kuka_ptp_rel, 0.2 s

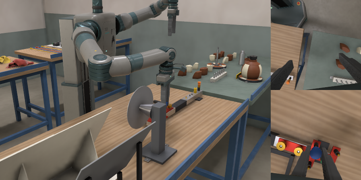R joints 69 55 -72 110 -100 95 61, 561 -326 109, -1 0 -100, -15 -99 0, 29. L joints 112 68 -83 121 -68 109 -123, 447 376 370, 0 0 -100, 0 100 0, 128. Torso joints 767. Base. Camera 830 -1605 648, -30 89 -33, 95 31 -1

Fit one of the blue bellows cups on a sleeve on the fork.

R: PTP_REL {A1 -0.66, A2 -0.13, A3 -0.24, A4 -0.38, A5 -0.66, A6 -0.66, A7 -0.25}
R: GRIP(1.2)
